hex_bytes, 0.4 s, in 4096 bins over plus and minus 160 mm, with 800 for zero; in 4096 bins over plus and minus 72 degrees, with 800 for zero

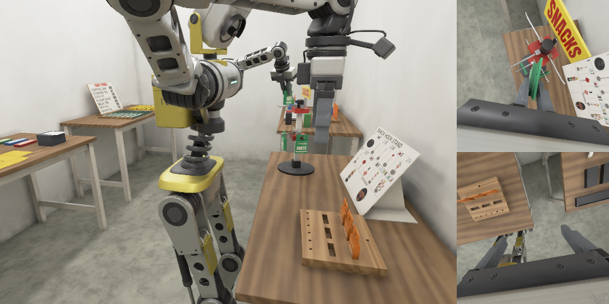R 163 112 478, 0 100 0, -25 0 -97, 110. L 281 132 1322, 28 90 34, 77 0 -64, 15. Base. Camera 1277, 0 31 95, 100 1 0

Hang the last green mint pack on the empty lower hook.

800800800800800800000AB44E08777767C4928E26800800800
